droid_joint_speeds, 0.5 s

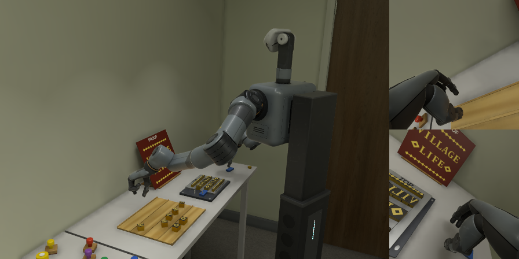R joints 33 57 -77 111 8 -48 74, 497 -125 875, 0 -1 -100, 96 28 0, 37, tips 17 20 124, 26 73 125, 6 73 124, -13 40 67. L joints -44 63 5 118 14 -45 73, 366 530 934, 3 1 -100, -79 -61 -4, 16, tips 16 -24 123, 25 -68 125, 6 -44 75, -13 -40 66. Torso joints 789. Base. Camera -853 1256 1613, 73 -62 -27, -64 -77 2

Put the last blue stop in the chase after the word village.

[0.02, 0.19, 0.02, -0.25, 0.16, 0.39, -0.08, 0.62, 0.000, 0.000, 0.000, 0.000, 0.000, 0.000, 0.000, 0.000, 0.000, 0.000, 0.000, 0.000, 0.00, 0.00, 0.00, 0.00, 0.00, 0.00, 0.00, 0.83, 0.000, 0.000, 0.000, 0.000, 0.000, 0.000, 0.000, 0.000, 0.000, 0.000, 0.000, 0.000, 0.001, 0.000, 0.000, 0.000]
